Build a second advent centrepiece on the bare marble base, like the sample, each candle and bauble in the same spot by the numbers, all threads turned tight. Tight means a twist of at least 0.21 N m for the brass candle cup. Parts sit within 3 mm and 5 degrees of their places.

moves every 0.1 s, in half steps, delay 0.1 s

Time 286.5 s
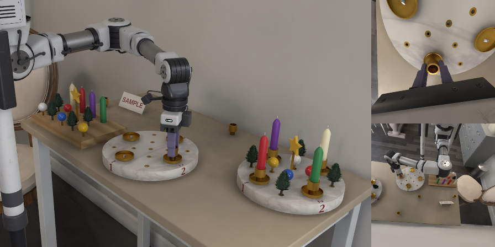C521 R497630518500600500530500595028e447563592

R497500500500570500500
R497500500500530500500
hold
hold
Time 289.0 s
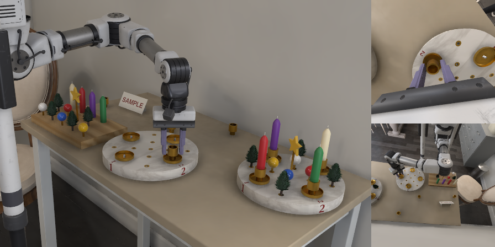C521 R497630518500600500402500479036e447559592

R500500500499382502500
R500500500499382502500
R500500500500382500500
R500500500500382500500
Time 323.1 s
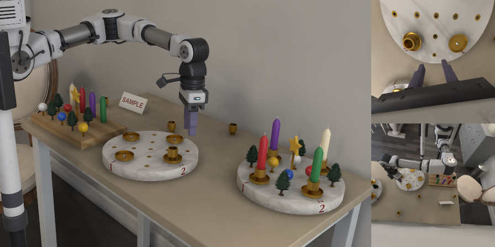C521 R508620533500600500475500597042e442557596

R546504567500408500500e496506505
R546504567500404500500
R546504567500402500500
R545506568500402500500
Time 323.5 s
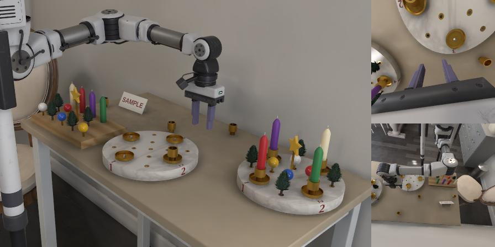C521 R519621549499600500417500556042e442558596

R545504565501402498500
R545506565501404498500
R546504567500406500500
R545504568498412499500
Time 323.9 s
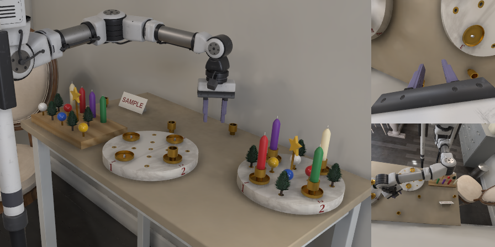C521 R528622562500600500401500490042e444558595

R545504568498416499500
R546504567501422498500
R545506565501426498500
R543512564501432498500
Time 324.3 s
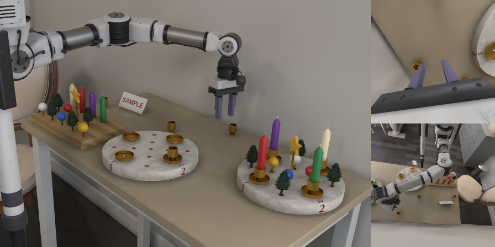C521 R537623576500600499424499435042e448559591

R540518561500438500500
R528532538500450500500
R513542519501464498500
R503532505501482498500
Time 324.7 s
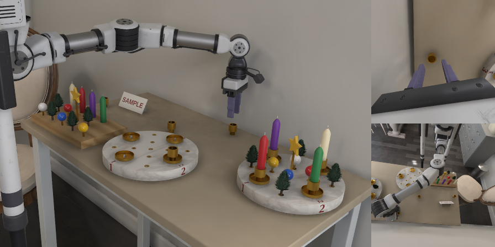C521 R545627588499600499460499408042e455564584

hold
hold
hold
hold
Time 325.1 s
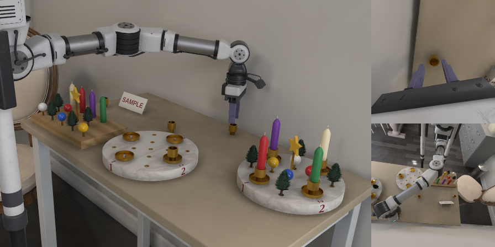C521 R545631588500600500467500406042e455566584

R501518498
R501536496
R501544496
R500538497
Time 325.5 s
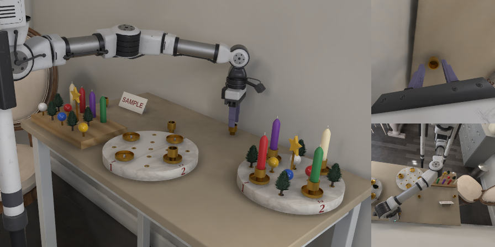C521 R545636588500600500467500406042e455567584

R498522499
R500508500
hold
R500500500500500500460
R500500500500500500460
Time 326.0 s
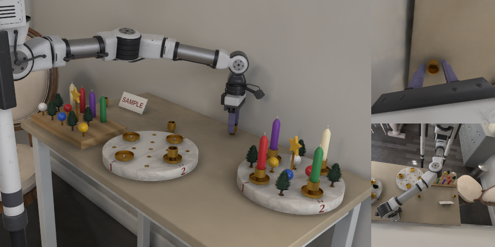C521 R545640588500600500467500406042e456570584

R500500500500500500460
hold
R500500500500500500466
hold
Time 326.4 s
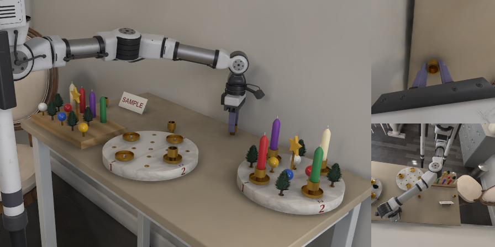C521 R545640588500600500467500406028e456570584

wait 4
R495478496500486500500
R488458490500468500500
R466452472500450500500
R442462455497438500500
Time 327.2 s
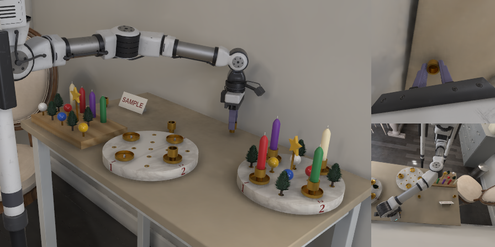C521 R544636587500600500477500403028e454567586

R426472445497426500500
R423476442497418500500
R423478442497410503500
R423478442497406503500
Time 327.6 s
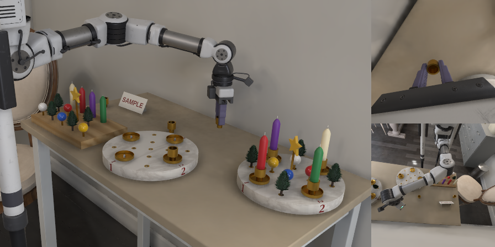C521 R531629577501600500526500404028e443558596

R425480441496404502500
R425480441497404500500
R425478441499408502500
R423480442499414502500
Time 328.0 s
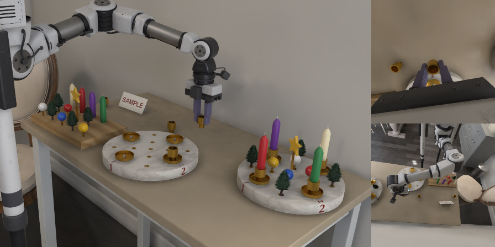C521 R516625565501600500581499441028e434549600

R423486442497422503500e465470510
R428494446497430503500e473494514
R452516461499446502500e487506510
R477534481499464502500e499512504
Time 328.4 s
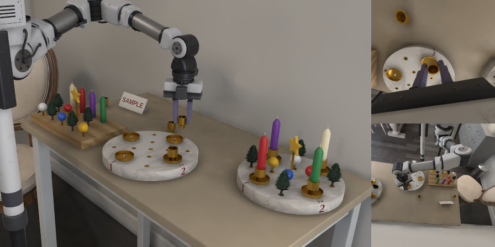C521 R502622555500600500599500487028e427543602

R495530493499482502500
R498512499
hold
hold
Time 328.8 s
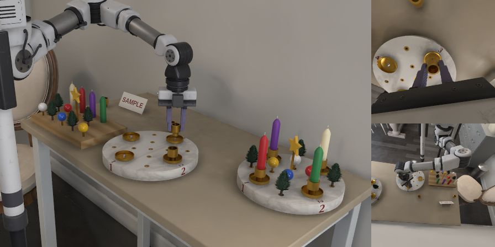C521 R498627551500600500600500510028e427544602

R500506500
R498514499
R498518499
R498514499
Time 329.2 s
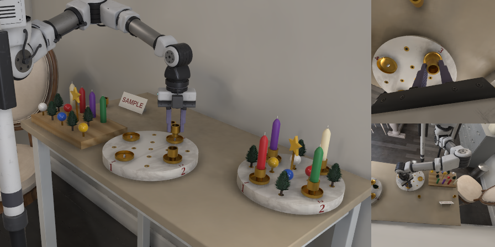C521 R497628551500600500600500510028e427545603

R500508500
hold
hold
R499502502501544498500
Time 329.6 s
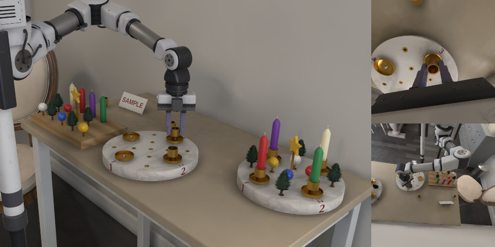C521 R497630551500600500600500510028e428546603

R499502502501588498500
R498502499501612498500
R498502499501614498500
R498502499501614498500
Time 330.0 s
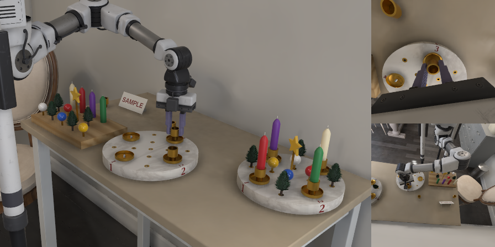C521 R497630551500600500592500462028e427548604

R497500500500614500500
R497500500500614500500
R497500500500614500500
R497500500500614500500
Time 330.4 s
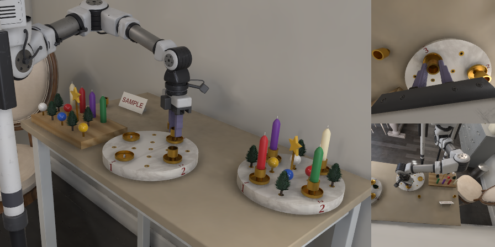C521 R497630551500600500546500411028e427552605

R497500500501614498500
R497500500501614498500
R497500500500614500500
R500500500502614501500
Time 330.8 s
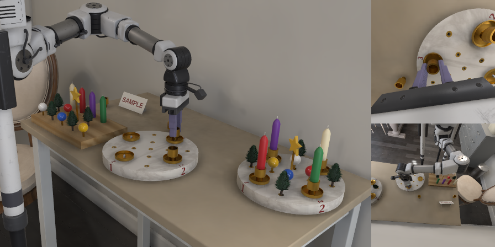C521 R497630551501600500459500409028e427555606

R500500500503614500500
R500500500501614498500
R498500499501614498500
R498500499501612498500
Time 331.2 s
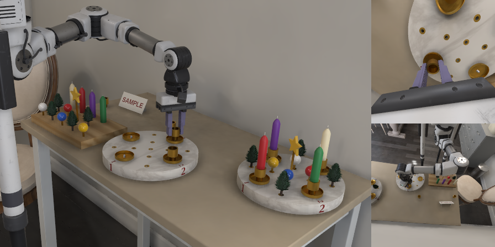C521 R497630551500600500406500466028e427557606

R500500497501612498500
R498500499501614498500
R498500499501614498500
R497500497501614498500
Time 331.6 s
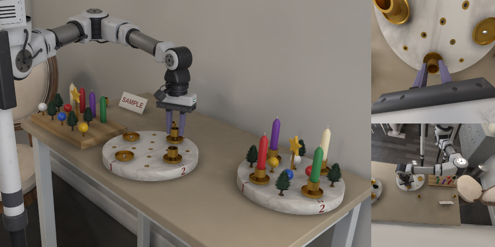C521 R498630551500600500410500544028e427559606

R497500497501614498500
R497500497501614498500
R496500499500612500500
R496500499500612500500
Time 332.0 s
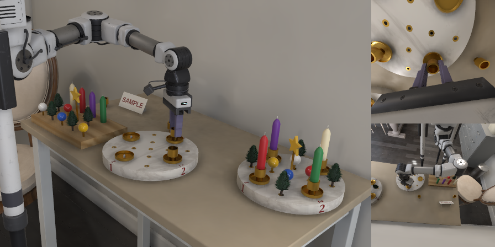C521 R498630551500600501469500595028e427561606

R496500499500606500500
R497500500500570500500
hold
hold
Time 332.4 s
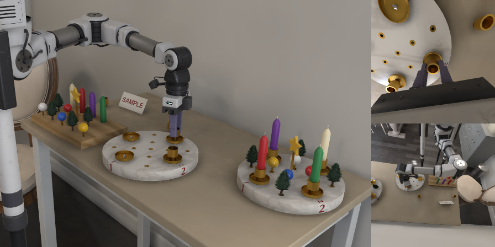C521 R498630551500600500536500593027e427562607

hold
R496500502500500500510
R496500502500500500508
hold
hold
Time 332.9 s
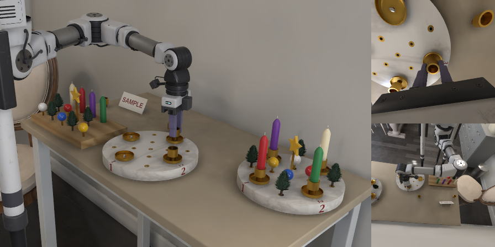C521 R498630551500600500539500592027e427562607

hold
hold
R500500500500474500500
R500500500500430500500
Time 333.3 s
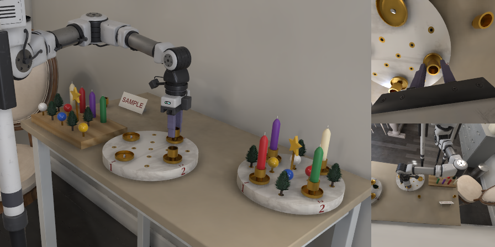C521 R497630551500600500538500592035e426562607

R500500500499396502500
R501500498499384502500
R500500500499382502500e500496500
R500500500499382502500
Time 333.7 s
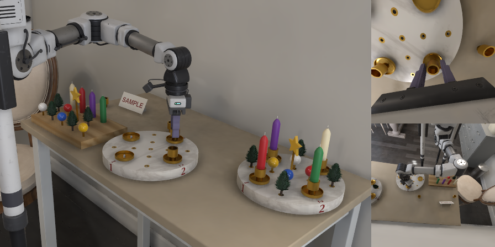C521 R497630551500600500477500597035e427561607

R500500500499382502500
R500500500500382500500
R500500500500382500500
R500500500498382499500
